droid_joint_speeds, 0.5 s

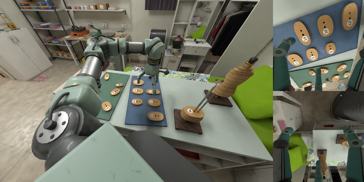R joints 143 44 -117 72 -119 148 55, 465 -368 431, 0 0 -100, 0 100 0, 142, tips 0 -82 147, 71 41 147, -71 41 147. L joints 103 52 -102 96 -114 111 -121, 487 314 135, -10 -2 -99, -61 -79 8, 142, tips 0 112 126, 66 -38 146, -66 -38 146. Torso joints 309. Base. Head 43 45. Camera 85 55 546, 51 48 -71, 68 -73 0

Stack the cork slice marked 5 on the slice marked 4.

[0.00, 0.00, 0.00, -0.01, 0.00, 0.00, 0.00, 0.00, 0.000, 0.000, 0.000, 0.000, 0.000, 0.000, 0.000, 0.000, 0.000, -0.06, 0.47, -0.16, 0.31, -0.16, -0.39, -0.98, 0.00, 0.000, 0.000, 0.000, 0.000, 0.000, 0.000, 0.000, 0.000, 0.000, 0.000, 0.000, 0.000, 0.000, 0.00, 0.00]
